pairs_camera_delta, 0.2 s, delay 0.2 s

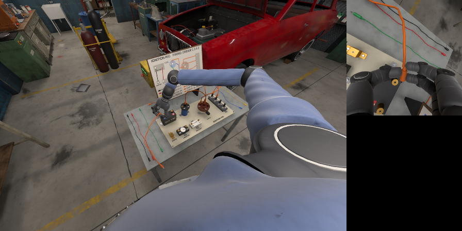R -122 -5 953, -35 61 71, -80 -59 12, 5, tips 0 -16 158, 15 11 160, -15 13 160. Base. Camera 1723, 0 -61 -79

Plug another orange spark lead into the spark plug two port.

position x=+101 y=+7 z=-23 rotation rx=-9.1 ry=+0.0 rz=+14.3 grip=-5 thumb thumb_x=+0 thumb_y=+15 thumb_z=-9 index index_x=+0 index_y=-12 index_z=-7 middle middle_x=+0 middle_y=-15 middle_z=-8 | base forward=+0 left=+0 turn_left=+0.0
